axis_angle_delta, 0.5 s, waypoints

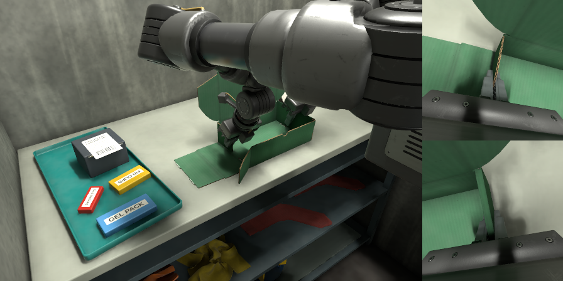R 552 -93 34, 40 -1 -92, 3 -100 3, 9. L 555 150 34, 54 2 -84, 5 -100 1, 2. Base. Camera -79 560 523, 74 -40 -54, -50 -86 -4

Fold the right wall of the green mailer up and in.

right position: 0.2 0.1 -2.0; rotation: -0.98 -0.17 -0.05 1.6; gripper: 0.7
left position: 0.0 0.0 -0.2; rotation: 0.49 0.55 -0.68 1.0; gripper: 0.0
base: 0.0 0.0 0.0
